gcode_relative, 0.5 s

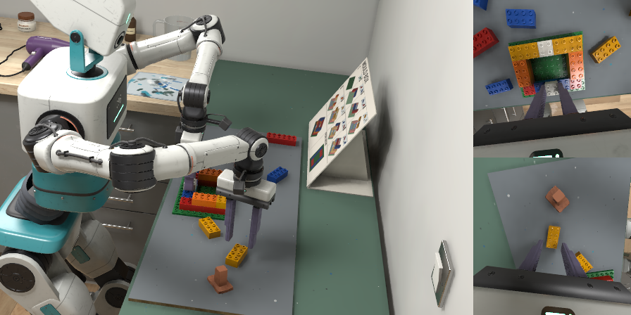R 497 -219 61, 0 0 -100, -95 31 0, 48. L 340 13 54, 0 0 -100, 0 -100 0, 30. Base. Camera 517 -1508 1024, -3 87 -50, 99 9 9

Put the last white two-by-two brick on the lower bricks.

T1 G91 G1 X-0.7 Y0.1 Z-12.5
T2 G91 G1 X0.0 Y0.0 Z-0.9 A0.0 B0.0 C0.0 S20.4
